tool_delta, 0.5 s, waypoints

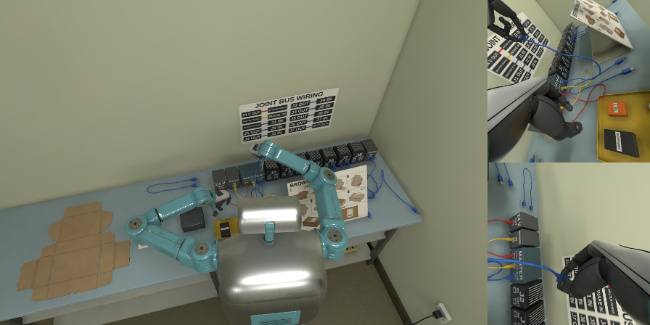R 25 1155 977, 29 90 32, -74 0 67, 3, tips 15 34 124, 20 58 126, 7 45 63. L -162 1299 783, 0 100 0, -67 0 -74, 15, tips 15 -26 124, 15 -68 125, 6 -43 74. Base. Camera 1492, -4 78 63, 100 5 0

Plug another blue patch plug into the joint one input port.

R500500500500500500497t506519493i501478490m500500500 L500500500500500500499t500501500i500501500m500500499 B506475551
